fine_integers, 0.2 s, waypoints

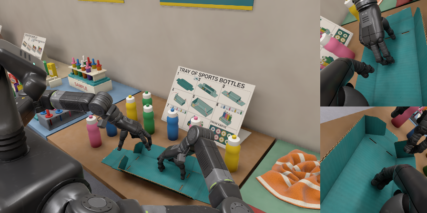R 478 -80 16, 0 1 -100, -10 100 1, 77, tips 17 -1 124, 22 91 125, 6 92 124, -10 41 65, -22 39 59. L 439 76 91, 0 -1 -100, -63 78 -1, 96, tips 15 12 123, 24 -106 124, 6 -105 126, -10 -40 66, -21 -39 60. Base. Camera -103 -510 699, 68 56 -48, 61 -79 -4
47778,-7985,1624,-1531,31342,156,7711,1718,-72,12393,2238,9124,12538,580,9153,12440,-961,4077,6481,-2163,3878,5868,43943,7569,9140,10451,-29588,107,9600,1518,1203,12306,2391,-10625,12412,595,-10545,12554,-981,-4001,6626,-2119,-3892,5961,0,0,0

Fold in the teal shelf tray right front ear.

47544,-8225,2516,-1694,31427,83,7739,1518,28,12493,2338,9323,12538,580,9353,12539,-964,4081,6411,-2145,3877,5871,44178,6894,8729,9408,-29921,106,8314,1518,3,12405,2391,-9525,12512,595,-9445,12454,-988,-4007,6538,-2149,-3880,5899,-1,0,0
